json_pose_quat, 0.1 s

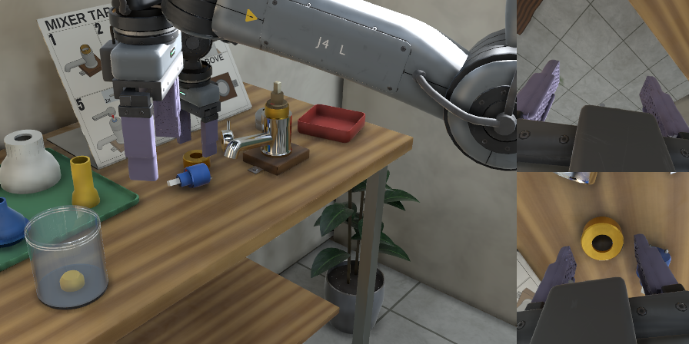R 491 -368 900, 0 0 -100, -76 65 0, 68. L 426 114 1134, 0 0 -100, 0 -100 0, 94. Base. Camera 238 740 1453, 11 -87 -48, -99 -12 0
{"right": {"position": [0.491, -0.368, 0.900], "rotation": [0.002, -0.418, 0.908, -0.001], "gripper": 0.068}, "left": {"position": [0.426, 0.114, 1.134], "rotation": [0.000, 1.000, 0.000, 0.000], "gripper": 0.094}, "base": [0.000, 0.000, 0.000]}

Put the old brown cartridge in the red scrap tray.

{"right": {"position": [0.491, -0.369, 0.922], "rotation": [0.001, -0.557, 0.831, -0.001], "gripper": 0.034}, "left": {"position": [0.427, 0.114, 1.134]}}
